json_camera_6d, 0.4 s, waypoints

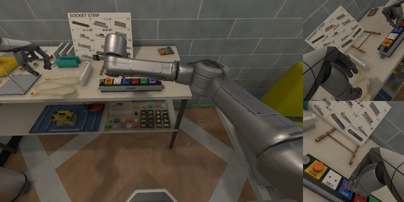R -150 -141 686, -1 66 75, -2 -75 66, 0, tips 17 41 134, 18 56 135, 6 47 80, -11 43 71. L -462 -131 536, 0 66 75, -32 71 -63, 33, tips 15 -26 134, 26 -76 135, 7 -75 135, -11 -43 71. Base. Camera 1370, 0 -66 -75
{"right": {"position": [-0.150, -0.141, 0.686], "rotation": [-1.000, 0.011, -0.022, -0.023, -0.755, 0.655], "gripper": 0.000, "thumb": [0.017, 0.041, 0.134], "index": [0.018, 0.056, 0.135], "middle": [0.006, 0.047, 0.080], "ring": [-0.011, 0.043, 0.071]}, "left": {"position": [-0.462, -0.131, 0.536], "rotation": [0.948, 0.242, -0.207, -0.318, 0.712, -0.625], "gripper": 0.033, "thumb": [0.015, -0.026, 0.134], "index": [0.026, -0.076, 0.135], "middle": [0.007, -0.075, 0.135], "ring": [-0.011, -0.043, 0.071]}, "base": [0.000, 0.000, 0.000]}

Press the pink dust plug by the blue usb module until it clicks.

{"right": {"position": [-0.149, -0.140, 0.688], "rotation": [-1.000, 0.011, -0.022, -0.023, -0.755, 0.655], "gripper": 0.000, "thumb": [0.018, 0.048, 0.133], "index": [0.018, 0.051, 0.135], "middle": [0.006, 0.047, 0.077], "ring": [-0.011, 0.043, 0.068]}, "left": {"position": [-0.462, -0.131, 0.536], "rotation": [0.948, 0.242, -0.207, -0.318, 0.713, -0.625], "gripper": 0.033, "thumb": [0.015, -0.026, 0.134], "index": [0.026, -0.076, 0.135], "middle": [0.007, -0.076, 0.135], "ring": [-0.011, -0.044, 0.070]}, "base": [0.000, 0.000, 0.000]}
